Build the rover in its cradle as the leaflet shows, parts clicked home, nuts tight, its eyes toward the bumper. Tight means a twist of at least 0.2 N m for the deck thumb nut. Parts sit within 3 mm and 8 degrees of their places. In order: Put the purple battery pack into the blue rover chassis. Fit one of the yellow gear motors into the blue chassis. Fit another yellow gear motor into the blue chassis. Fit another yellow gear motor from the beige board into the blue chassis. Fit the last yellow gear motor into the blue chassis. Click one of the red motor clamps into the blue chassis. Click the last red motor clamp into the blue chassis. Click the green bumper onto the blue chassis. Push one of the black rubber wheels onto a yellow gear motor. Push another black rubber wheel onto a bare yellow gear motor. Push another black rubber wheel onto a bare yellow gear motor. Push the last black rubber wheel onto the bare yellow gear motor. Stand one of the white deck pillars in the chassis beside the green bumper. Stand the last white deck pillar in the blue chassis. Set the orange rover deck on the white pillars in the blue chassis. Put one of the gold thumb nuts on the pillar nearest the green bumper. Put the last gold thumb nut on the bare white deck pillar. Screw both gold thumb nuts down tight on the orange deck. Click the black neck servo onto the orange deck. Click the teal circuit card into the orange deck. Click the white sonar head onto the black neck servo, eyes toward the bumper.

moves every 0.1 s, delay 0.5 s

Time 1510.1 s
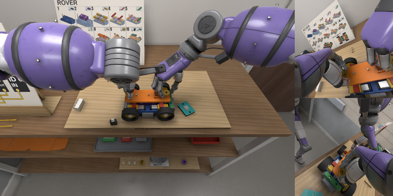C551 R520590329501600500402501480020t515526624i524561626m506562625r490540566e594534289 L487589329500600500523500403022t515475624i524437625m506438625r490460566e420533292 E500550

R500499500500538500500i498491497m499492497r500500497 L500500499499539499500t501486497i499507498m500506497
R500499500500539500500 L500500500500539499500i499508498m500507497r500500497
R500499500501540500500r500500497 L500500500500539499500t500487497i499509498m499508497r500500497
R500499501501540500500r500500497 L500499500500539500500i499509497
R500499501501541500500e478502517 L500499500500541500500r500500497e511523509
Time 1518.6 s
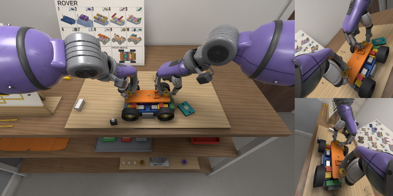C550 R520590330501600499422501563016t514529624i524560625m506560625r490540562e605534281 L487590329499600499439499421017t516471624i524439625m506438624r490460559e403533281 E500550

R500499500500544500500 L500500500500545500500
R500500501500550500500r500501498 L500500500499551500500
R500499500500538500500t501507499i499496499m500497499r500500499 L500499500499539499500t500494499i499504499m500503499
R500497500500510499500t500501500i500501500m500501500r500500501 L501497500499510499500t501500500i500499500m500501500r500501501
R499497500500481499500t501500500i500502500e513493494 L501497500500481500500t501501500m500499500
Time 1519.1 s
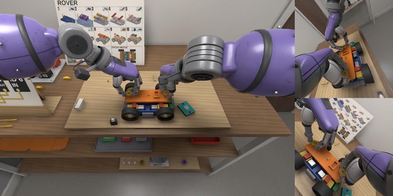C550 R520590330500600500486501599016t514529624i524560625m506560625r490541558e597537287 L487590329499600500402499483017t515471624i525440625m506438625r490459557e405535283 E500550

R499498500500460500500t501499500i500503500m500502500 L500498500501460501500t501501500i500498500m500498500e474489483
R500499500500451500500t500499499i500503500m500502500 L500499500501451500500t501502500i500498500m500497500
R501499499500451500500t500498499i500503500m500503500 L500499500500451499500t501502500i500497500m500497500
R500500499500454501500t500496500i500507500m500507500r500499503e526493480 L500500500500455499500t500504500i499493500m500495500r500500503
R500501500499456501500t501497501r500499505e518488486 L500500500500457500500t500502500i499494500m500496500r500501506
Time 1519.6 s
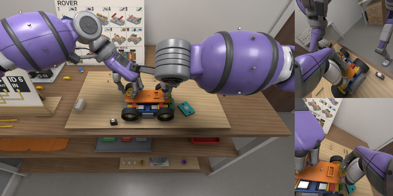C551 R520590330500600500529500596019t513527624i524560626m506561626r490541557e587540292 L487590329500600499403500526019t515472624i525439626m506438625r490458557e413540288 E500550

R500500500499456501500t501500501r500499506 L500500500500457500500e500502500
R500500500499455501500m501502500r500500505 L500500501500455500500r500501505
R500500500500456501500t500502500i500501500r500500503 L500500501501455499500r500500503
R499500501500458501500r500500502 L500500501501457500500
R499500501500454501500i500502500e485520511 L500500501500454500500r500500501e527504521
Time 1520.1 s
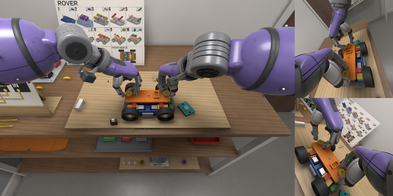C550 R520589330501600500444501583030t514523624i524568626m506568626r490541560e603535282 L487589329499600500419499441029t515476624i524433625m506432625r490459560e402534280 E500550

R500500500500449500500 L500500501500449500500r500500501
R500501499500450501500t500506500i500495500m500494500 L500501500500450501500t500495500i500506500m500505500
R499501500500463501500i500495500 L500502500500462501500
R499502499500477500500t500506500i500495500m500494500 L499503499500477501500i500506500e521503510
R500502499500490499500t500500499i500495500m500494500 L499502499500490501500t500501500i500506500m500505500
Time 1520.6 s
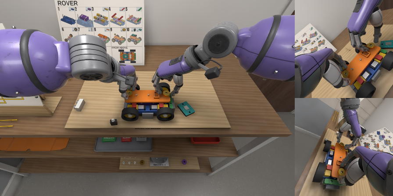C550 R520589330501600500402501518030t515524625i524569625m507570626r490540566e602537283 L487589329501600500485500401030t515476624i524431626m506431625r490460565e409537286 E500550

R500501500i500495500m500494500 Lt500501500i500506500m500505500
Ri500495500m500497500 L500501500499500501500
Rt501507499i499499500m500498499 Lt500496499i499503499m500501499
Rt501514497i499498498m499497497r500500497 Lt500489498i499504498m500502499r500500498
Rt502518496i499495498m499494497 Lt501484496i499506497m500504498r500500497
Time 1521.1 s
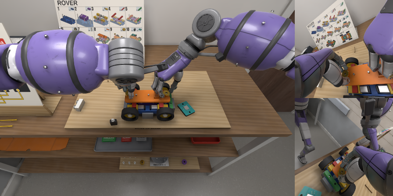C550 R520589330500600500408500462020t515528625i524564625m507563626r490540566e591541290 L487590329501600501541500409021t515473625i524437626m506436625r490460566e422540293 E500550

R500500500500510500500t501516496r500500497 L500500500500510500500t501484496i499507497m500505498
R500500500500531500500t502514496i499493498m500493497r500500497 L500500500500531500500i499509498m500506498r500500497
R500500500500546500500r500500497 L500500500500546500500m500506497r500500497e461493479
R500500500500550500500 L500500500500550500500i498508498
R500500500500548500500r500500497 L500500500500549499500t501485496r500500497
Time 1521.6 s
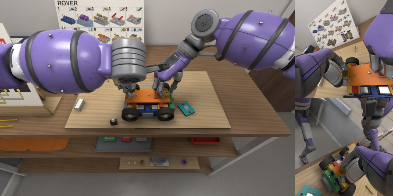C550 R520590330500600500408500461017t515530624i524563625m506561625r490540564e591541290 L487590329500600500541500409018t515472624i524439626m506439625r490460564e423540293 E500550

R500500500500546501500 L500500500499547499500e473493480
R500500500500545501500 L499501499499545500500r500499497e482487486
R500500500500544500500r500501498e499504500 L499501500500544500500
R499500501500543500500 L499501500500543499500
R499500501501543500500 L499500500499542499500i499509497r500499499
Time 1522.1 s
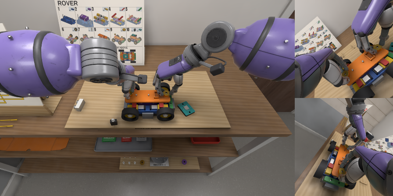C550 R520590330501600500405501532017t515530624i524562625m506561625r490540560e603538282 L487590329499600500471500404017t515472624i524440626m506439625r490460560e407537284 E500550

R499500501501544500500r500501499 L500500501499543499500
R500500501500544500500e474504520 L500500501500544499500e515521510
R500500501500546500500 L500500500500547499500r500499499
R500500501500551499500 L500501500499550500500
R499499501500538499500t502507498i499497499m500497499 L500499500499537500500t500493498i499504499m500503499
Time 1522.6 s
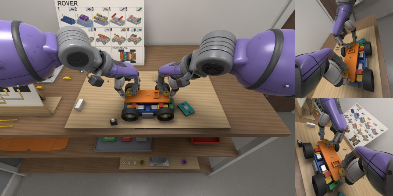C550 R520590330500600499449501586017t514530624i524562625m506561625r490541557e604539281 L487590329499600500415499447017t515471624i524439626m506438625r490459557e402533280 E500550

R499498501500510499500t500501500i500501500m500500501e490498506 L500498500499510500500t500501500i500501500m500501500r500501501
R499497501499481499500t501500500m500501500 L500498500500481500500i500499500m500499500
R500498500499460499500t501499500i500502500m500502500 L500498500501460501500t500501500i500498500m500498500
R500499500500451499500t501499500i500503500m500502499e537492478 L499499500500451500500t500502500i500498500m500497500e474488481
R501500500500450500500t500498499i500504500m500503499 L500499501500451499500t500503500i500497500m500497500
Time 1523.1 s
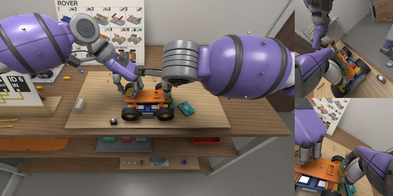C551 R520590330499600500532500595017t513529624i524562625m506561625r490542556e587544292 L487590329500600500404500529018t516471624i524440626m506438625r490457556e413541288 E500550

R501500500500454500500t500496500i500505500m500506500r500499504 L500499500500454499500t500504500i499492499m500495500r500501503
R501501500499456500500r500499505e518489486 L500500500500456500500t500502500r500501505e494499495
R500500500499455500500t501499500r500499505 L500500500500455500500i499496499r500501506
R500499501499456501500r500499506 L500500501501456500500r500501506
R500500501500456502500 L500500501501456500500
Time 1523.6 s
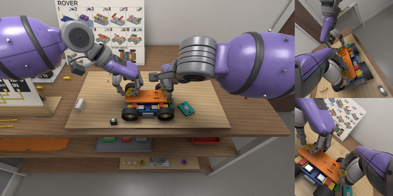C550 R520589330501600500470500595023t514526624i524565625m506564625r490542556e600540285 L487589329499600500405499468024t515474624i525436626m506435625r490458557e403537281 E500550

R500500501500455502500 L500500501501454500500t500499500
R500500500500453500500r500500502e484506513 L500500501500452500500e528505521
R500500500500448500500i500501500 L500500500500448500500
R500501500500453500500t500504500i500497500m500495500 L500500500500453501500t500495500i500504500m500505500r500500501
R499502499499465501500 L500503500500465501500e533505517
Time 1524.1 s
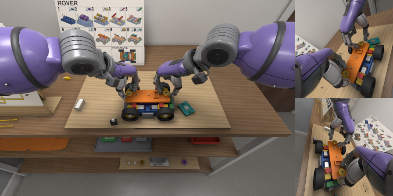C550 R520589330501600500415501552029t515524624i524568625m506569625r490540563e605537281 L487589329500600500449500414031t515476624i524430625m506431625r490460564e403537281 E500550

R500502499500480500500m500495500 L500503499500480501500t500495500i500504500
R500502500500491499500t500503500i500496500m500495500 L500501499500491501500t500500499i500504500m500505500
R500501500500498499500t500499500m500495500 Lt500501499i500504500m500505500
Ri500496501m500499500 Lt500501500i500504500m500505500
Ri500496500 L500501500i500504500m500499500
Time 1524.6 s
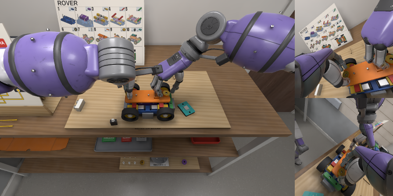C551 R520589330500600500405500468024t515527624i524567625m506565625r490540566e593541289 L487589329501600500534500406025t515473625i524433625m506434625r490460566e420542292 E500550

Ri500495500 Lt500500501i500504500
R500500500500504500500t500501500i500498499m500498499 L500501499499504500500t500498500i500499500m500502499
R501500501500522500500t500506499i499496499m500496499r500500499e517495490 L500501500499522500500t501493499i499502499m500505499r500499499
R501500501500541500500t501512498i499494498m500494498r500500497 L500500500500541500500t501491498i499503499m500506499r500500497
R501500500500549500500t501514497i498492498m500493498 L500499499500548500500
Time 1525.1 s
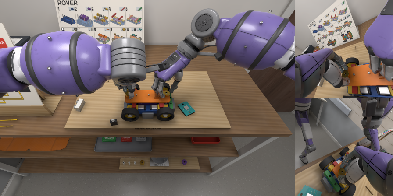C551 R520589329500600500408500461021t515526624i524563626m506562626r490540566e591541290 L487589329500600500542500409021t515474624i524438625m507439626r490460566e423542293 E500550

R501500501500548500500i498492497m500493497r500500497 L500500499500548500500t499492498m499504498r500500497e465492477
R500500501500546500500t502513497i498491497m499492497r500500497 L500500500500546499500t499491497i499505498m499506497r500500497
R500500500501544500500r500500497 L500500500500545499500t499490497r500500497
R500500500501544500500r500500497 L500500500500544500500t498489497i499506498m500507498r500500497e486488489
R501500500500544501500 L500500500499544500500t498488497i499507498m500507497r500499497
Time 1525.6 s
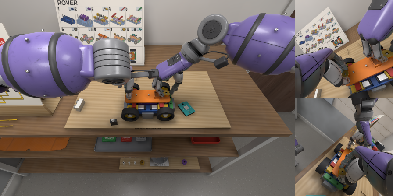C550 R520590330501600500400501508017t514529624i524561625m506561625r490540564e600539284 L487590329500600500495500400018t516472624i523438625m507439626r490460564e412540287 E500550

R500500500500544501500r500501497 L499499500499544499500
R500500500500545500500 L499499500500544499500r500499497
R500500500501546500500 L499500501500546499500r500499498
R500500501501547500500r500501498 L500500500499547499500
R500500501500550499500e460507525 L500499500499550500500
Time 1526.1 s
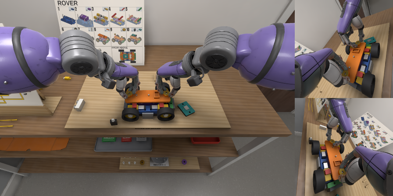C550 R520590330501600499437501577016t514529624i524560625m506560625r490540560e604536281 L487590329499600500424499435017t516471624i523439625m506440625r490460559e402535280 E500550

R500499501500545499500t502509498i499495499m500496499r500501499 L500499500499545500500t499492498i499504499m500505498r500499499
R500498500500520499500t500503500i500499500m500499500r500499501 L500497500499520499500t500498500i500501500m500501500r500501500
R500497500500490500500t501500500i500501500m500501500 L500497500500490500500t500501500i500499500m500499500
R500497500500465500500t501499500i500502500m500502500e528490485 L500497500501465501500t500501500i500498500m500499500r500501501
R499498499500451500500t500499499i500503499m500502499 L500498500501452501500t500502499m500498499
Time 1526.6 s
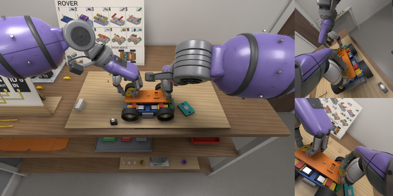C550 R520590330499600500515500599016t514528624i524559625m506559625r490542556e591540290 L487590329500600500401500512017t516471624i523439625m506439625r490458557e409539286 E500550

R500500499499449500500t499498500i500503500m500503500 L500499500500450499500t501502500i500498500
R500500500500453500500t499496500i500508500m500507500r500500502 L500500500500453499500t500504500i500495500m500493500r500500502
R500500500500455501500t500498500r500499505e520490484 L500500500500455500500t500502500i500495500r500501505
R500500500499455501500i500505500r500499506 L500500500500455500500m500495500r500501506
R501500500499455501500t501501500m501502500r500499506 L500500500501455499500i500498500m500499500r500501506
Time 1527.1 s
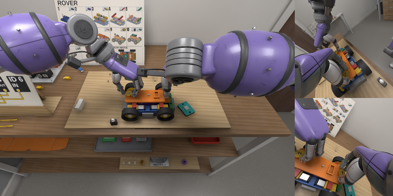C550 R520589330501600500493500600021t515526625i524562625m506562625r490541557e595539288 L487589329499600500400499490021t515473624i524436626m506437626r490459557e406538283 E500550

R500500500500456501500r500500504 L500501501501455499500t499500500r500500504
R499499501500456501500 L500500501501455500500
R499499501500453501500e486514511 L501500501500453500500
R500500501500449501500e476521517 L500500500500449500500r500500501
R500501499500449501500t500506500i500496500m500495500r500500501 L500501500500450501500t500496500i500505500m500505500
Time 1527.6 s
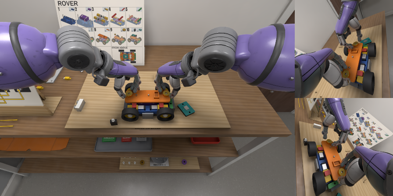C550 R520589330502600500422502562030t515524624i524569625m506569625r490540563e605535281 L487589329500600499440499420030t516476624i523431625m506430625r490460563e403536281 E500550

R499502499500461501500 L500501500500461501500
R499503500500477500500t500506500i500495500m500495500 L500503499500477501500t500496500i500505500m500506500
R499501500500489499500t500500499i500495500m500495500 L500502499500489501500t500501500i500506500m500506500e510501505
Rt500500499i500495500m500495500 Li500505500m500506500
Ri500495500m500495500 Li500506500m500503500
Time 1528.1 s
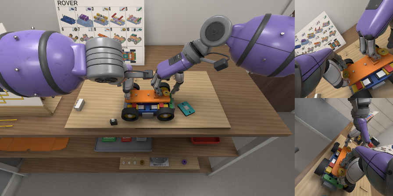C551 R520589330500600500402500481028t515525625i524569625m507568625r490540566e596542287 L487589329501600500521500402029t515475624i524432626m506431626r490460566e417540290 E500550

Rt500502500i499499500m500499500 L500501499m500500499
R501501500500509500500t500508499i499498499m500498499r500500499 L500501499499508501500t501494499i500503499m500503498
R501501500500529500500t501514497i499496498m499496497r500500497 L500501499499529500500t501488498i499505498m500506498r500500497
R501500500500545500500t502516496i499493498m499493497e531493480 L500500500499545500500t501486497i499506497m500507497e462491480
R500500500500550500500t502514496i499493498m499493497r500500497 L500500499500551500500t501486496i498507497r500500497
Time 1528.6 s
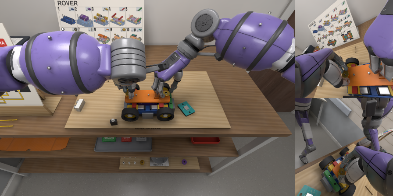C551 R520590330500600500408500461020t515527624i524562626m507561626r490540566e591543290 L487590329501600501542500409021t515475624i524440626m506439626r490460566e422541293 E500550

R500500500500549500500i499492498m500492497r500500497 L500500499500550500500t500486496r500500497
R500500500500548501500t503514496r500500497 L500500500500548499500t499487497m500506498e472493479
R500500499500547501500r500500497e509499492 L500500500500547499500t498488497i499509497r500500497
R500500499500544500500r500500497 L500500500499545499500e488486491
R499500500501544500500 L499500500499544499500r500499497
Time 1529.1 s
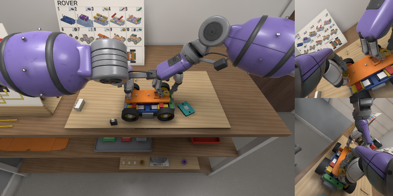C550 R520590330501600500401501513017t514529624i524562625m506561625r490540563e601540284 L487590329499600499490499401017t516472624i524440625m506440625r490460563e411538287 E500550

R499500500501543500500r500501497 L499500500500543499500
R499500501500544500500 L499500500500543499500
R499500501500544499500 L499500500500544499500i498508498r500499498
R499500501500546499500r499501499e466505523 L499500500499547499500
R499500501500550499500 L499500500499550500500
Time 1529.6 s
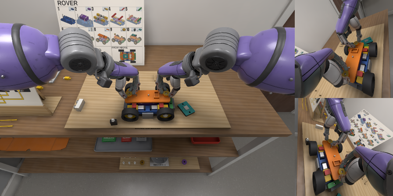C551 R520590330500600499442501582017t514529624i524561625m506560625r490540559e604540281 L487590329499600499420499440017t516472624i524440625m506440625r490460559e402533280 E500550

R499499501500538499500t502508498i499497499m500497499r500501500 L500499500499538500500t499494499i499504499m500504499
R499497500501510499500t501500500i500501500m500499500r501499500 L500498501500511499500t500501500i500500499m500501500r500501501
R499497500500481499500t501499500m500501500 L499497501500481500500t500501500i500499500m500499500
R499498500500460499500t501499500i500502500m500501500e531490483 L499498501500459501500t500502500i500499500m500498500
R499499500500451500500t500498500i500502500m500502500 L499499501500450500500t500502500i500499500m500498499
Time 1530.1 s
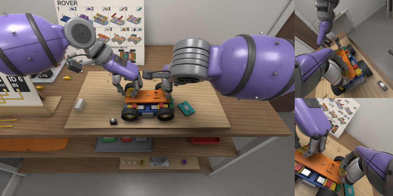C550 R520590330499600499521501598017t514529624i524561625m506560625r490542556e590544291 L487590329500600500402500518017t516472624i524440626m506440625r490458556e410538287 E500550

R500500499500452500500t500497500i500503500m500503500 L500499500500452499500t500503500i500498499m500499499
R500500500500455500500t500496500i500506500m500508499r500500504 L500500500500455499500t500504500i499493499m500493499r500500503
R500500500500456500500t501498500r500499506e520487486 L500500500501456500500t500501500i499492499m500494500r500501505
R500500500499456501500t501500500m500505500 L500500499500456500500i499495500r500501506
R501500500499455501500m500501500r500500506 L500499500500455500500t499499500i500499500r500500505
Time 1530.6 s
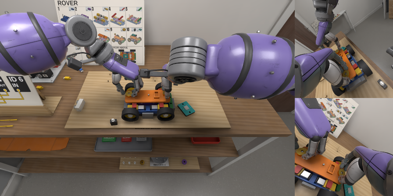C550 R520589330500600500488500599021t514526624i524563625m506562626r491541556e596542287 L487589329499600500401499485022t516474624i525437626m506437626r490459557e406537283 E500550

R500500501500455501500i500502500 L501499501501455499500r500500504
R500500501500455501500 L501500501501454500500
R500500500500454501500 L500500501501453500500
R500500500500448500500e475507519 L500500500500448500500
R500501500500452500500t500505500i500496500m500496500 L500500500500452501500t500495500i500504500m500505500
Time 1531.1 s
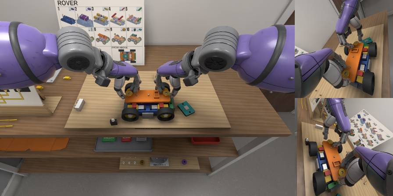C550 R520589330501600499420501560030t515524624i524568625m506570625r491540563e605537281 L487589329499600499441499419031t516476624i524430625m506431625r490460563e403534281 E500550

R499501500500464500500 L500502500500465501500
R499503499500478500500t500505500i500496500m500496500 L500503499500478501500i500504500m500505500
R500501499500490500500t500505500i500496500m500496500 Lt500501500i500504500m500505500
R500501500t500500499i500496500m500496500 Li500504500m500505500
Rt500499499i500495500m500496500 Li500504500m500505500
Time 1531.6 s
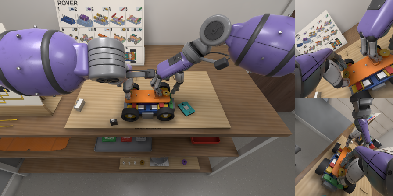C551 R520589330500600500402500480029t515525624i524569625m506569625r491540565e596541287 L487589329501600500523500403029t515475624i524431625m506431625r490460566e417538291 E500550

Rt500499500i500495500m500495500 Li500504500m500501500
Ri500501500m500495500 Li500504500
R501500500500503500500t500502500i499499500m500500499 L501501500500502500500i500504500m500499499e499496500
R501501500500520499500t501508498i499497499m500499499r499500499 L501501500499519500500t501496500i499501500m500503499e484493493
R501501500500540499500t501509498r499500497 L500501500499540500500t501491498i499503499m500505498r500500499
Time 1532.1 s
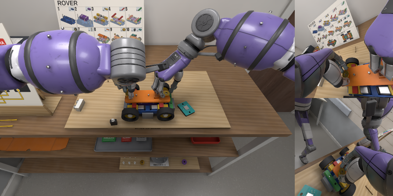C551 R520590330500600500408500461020t515527624i524562625m506563625r491540565e591542290 L487589329500600500541500409021t515474624i524438625m506439626r490460566e422540293 E500550

R501500500500549500500t501509498i499495499m500496499e531489479 L500500499500549500500t501486497i499505498m500508498r500500497
R500499500501549501500t501509498i499494498m500495498r500500497 L500499499500549500500t500485496i499507497m499508497
R500500500501546501500t502510498i499493498m499494498r500500497 L500500500500547500500i499508497m499509497r500500497e470492479
R500500500500545501500t502511497m499494497e512496490 L499500500500546499500t499486496r500500497
R500500500500544500500t503512497i499493498r500501497 L499500499500544499500e484487487
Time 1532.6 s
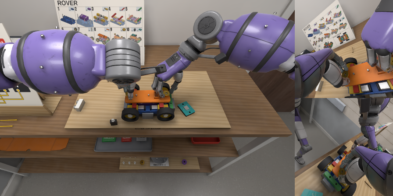C551 R520590330501600500401501487018t515529624i524562626m506562625r490540564e596541286 L487590329500600499516499401019t516473625i524440626m506439625r490460566e416538290 E500550

R500500500500544500500r500501497 L499500500499543499500t498486496r500500497
R500499501500543500500 L499500501500543499500
R500499501500543500500m500495498r500501498 L499499501500543499500m500509496r500499497
R500499501500544500500 L499499501500544499500e509515507
R500500501501545500500 L499500501500544500500e516524511
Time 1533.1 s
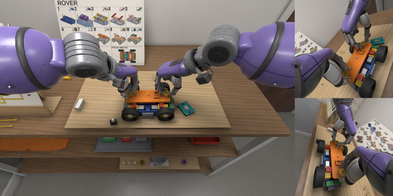C550 R520590330500600500419500559017t514529624i524561625m506561625r490541560e605537281 L487590329499600500443499418017t517472624i524440625m506440626r490460561e404535282 E500550

R499500500500548499500t502512496r500501499 L499500500500548500500t497486496i498507498r500499499
R499499500500549499500t501510497i498495498m500497499 L499499500499549500500t498489497i498506498m500507497r500499499
R499498501500527499500t501504499i499498499m500499499 L499498501499528499500t499496499i499502499m500503499
R500497500500499499500t501500500i500501500m500501500r500499501 L500497501500500499500t501500500i501500500m499500500r500501501
R500497500500471500500t501499500i501502500e524490489 L499497500500471501500t501501500i501499500m500499500r500501501e481493487
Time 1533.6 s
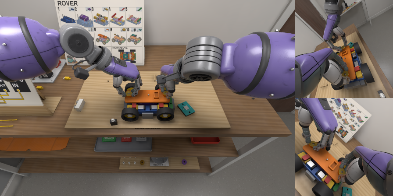C551 R520590330499600500492500600016t515529624i524561625m506560624r490542557e596540287 L487590329500600500401500489017t516472624i524440625m506440626r490459557e406538283 E500550

R499499500500455500500t501499500i501502500m500502500 L500498500500455501500t501502500i500498500m500499500
R500500500500450500500t500498500i500503500m500503500 L500499500500450500500t500503500i500497500m500498500
R501500500499451500500t500495500i500506500m500506500r500500501 L500500500501452499500t500505500i500493500m500495499r500500501
R501500500499454500500i499506500m500506500r500499504e522492483 L500500500500455500500t499503500i500492500m500492499r500501504
R500500500500454500500t500498500m500505501r500499505e516486488 L500500500500455500500t499500500i499495500m500495499r500501506
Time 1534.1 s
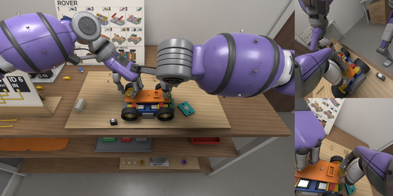C551 R520589330500600500517500599019t515527624i524562625m506561624r490542557e590541290 L487589329500600500401500514020t516473624i525439625m506438626r490459557e410540286 E500550

R500500500500455501500t500501500r500499506 L500500500500455500500r500501506
R500499500499455501500r500499505 L500500501501455499500r500500504
R500500501499456501500 L500499502501455499500r500500503
R499500501500455501500 L500500501501454500500
R500500500500450501500r500500501 L500500500500449501500
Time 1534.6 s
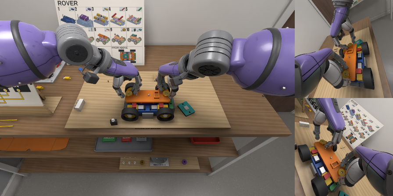C550 R520589330502600500437501578031t515522624i524568625m506568625r490541560e604537281 L487589329499600499424499435031t516477624i524431625m506430625r490460561e402536280 E500550

R500500500500447501500t500503500i500498500m500497500 L500500500500447501500t500497500i500502500m500503500e541507526
R499501500500457501500t500505500i500496500m500495500 L500502500500457501500t500495500i500505500m500505500
R499502500500472500500i500496500m500495500 L500503500500473501500
R500502499500486499500t500504500i500496500m501495500 L500502499500486501500t500496500i500505500m500505500
Rt500501500i500496500m501495500 Lt500501500i500505500m500505500
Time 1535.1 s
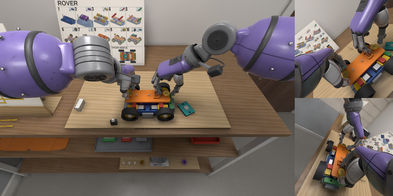C550 R520589330501600500400501506030t515524624i524569625m506569625r490540565e600539284 L487589329501600500497500400030t515476624i524431625m506430625r490460566e412540287 E500550

Rt500499500i500496500m500495500 L500501500i500505500m500505500
Ri500495500m500500499 Lt500498500i500501500m500501500
R500501500500504500500t501505499i500499500m500498499 L500501499499504500500t501491498i499501499m500501499r500500499
R501501501500522500500t501512498i499498499m500496498r500500498 L500501499499522500500t501485496i499503498m500503498r500500497
R501501501500542500500t501515496i499497498m499494497r500500497 L500501500499541500500t501484496i499507498m500506497e465491482
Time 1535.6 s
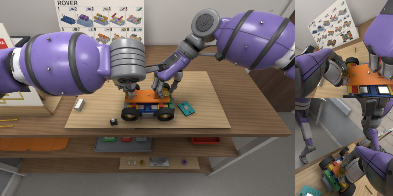C550 R520589330500600500408500461020t515528624i524564625m507563626r490540566e591541290 L487589329500600501542500409020t515472625i524437626m506437625r490460566e423542293 E500550

R501500500500549500500t501511497m499494498 L500500500500549500500t501486496r500500497
R500500500500549501500t502511497i499494498r500500497 L500500500500549500500i499507498r500500497
R499500500500547501500t503512497i499493498m500493498r500500497 L500501501500548499500t500487496m500507498e471493479
R499500500500545501500 L500500500500546499500r500500497
R499500499500543500500t503513496r500501497 L500500500500544499500e486488489
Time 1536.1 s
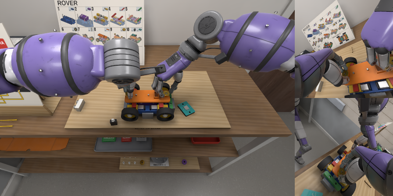C551 R520590330501600500402501480018t514529624i524563626m507562625r490540565e594541288 L487590329500600500523500403017t516470624i524438625m506438625r490460564e420542292 E500550

R499500500500543500500r500501497 L500501500500543499500r500499497
R499500500501543500500 L500500500500543499500
R499500500501544500500r500501497 L500500500500543500500
R499500500501546500500 L501500500500545500500r500499498
R499500501500547500500 L500501500500547500500
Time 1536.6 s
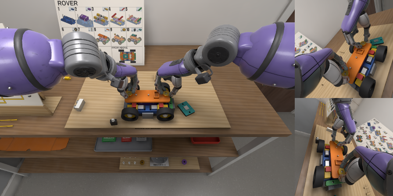C550 R520590330501600499425501566016t514529624i524562625m506560625r490540560e605537281 L487590329499600500435499424017t515470624i524439625m506438625r490460560e403536280 E500550

R499500501500550500500e460506525 L500501499499551500500
R499499501500546499500t503510498i499496499m500496498r500501500 L501500499499547500500t500490497i499504499m500504498r500499500
R499498501501521499500t501503500i500499500m500499500r500501500 L501499499500522499500t500497500i500501500m500501500r500500501
R499497501500493499500t501500500i500501500m500501500r500500501 L501498499500493500500t500501500i500499500m500499500
R499497501500467500500t501500500i500502500m500501500r500499500 L500498500500467501500t499501500i500498500m500498500
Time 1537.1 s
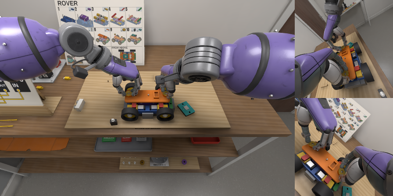C550 R520590330500600499496500600016t514529624i524562625m506560625r490542556e596541287 L487590329500600500400500492017t516470624i524439625m506439625r490458556e406538283 E500550

R499498500500453500500t501499500i500503500m500502500e535491479 L500499500500453501500t500501500i500498500m500498500
R500500500500450500500t500498499i500504500m500502499 L499499500500450500500t500501500i500497500m500497500
R500500500500454500500t500496500i500505500m500507500r500499502 L500499500500454499500t500504500i500495500m500494500r500501502
R500501500500455500500t501497500i500504500m500507500r500499505e521491484 L500500500501456500500t500503500i500495500r500501505
R501500500500455500500t501499500r500500507 L500501499500456500500t500502500r500501506
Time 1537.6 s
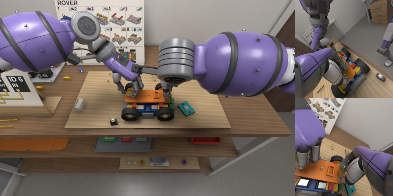C550 R520589330500600500514501599019t513527624i524562625m506561625r490542557e591541290 L487589329500600500401500511020t515473625i524437625m506438625r490458557e410539286 E500550

R501499500500455501500t501500500i500502500r500499506 L500500500500456500500r500501506
R501500501500455501500r500499505e503495498 L500500501501455500500
R500500501500456501500 L500499501501455500500r500500503
R500500501499455501500i500501501 L500500501501454500500
R500500500499449500500 L500500501500448500500
